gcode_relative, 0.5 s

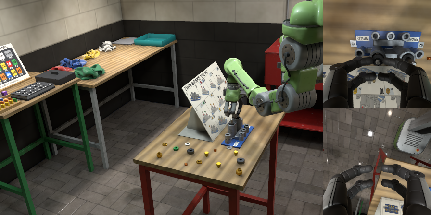R 266 -491 127, 0 0 -100, -29 96 0, 16, tips 19 -16 131, 18 16 131, -18 16 131, -18 -17 131. L 433 -117 89, 0 0 -100, 0 100 0, 18, tips 18 18 131, 18 -16 131, -18 -9 128, -18 9 128. Base. Camera -116 1402 882, 49 -77 -41, -86 -50 -9

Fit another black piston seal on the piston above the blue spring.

T2 G91 G1 X-1.1 Y0.3 Z-4.6 A0.0 B0.4 C1.8 S21.7
T2 M100 (thumb) 0.0 6.1 2.5
T2 M100 (index) 0.0 -7.9 3.6
T2 M100 (middle) 0.0 -2.5 0.6
T2 M100 (ring) 0.0 2.0 0.4
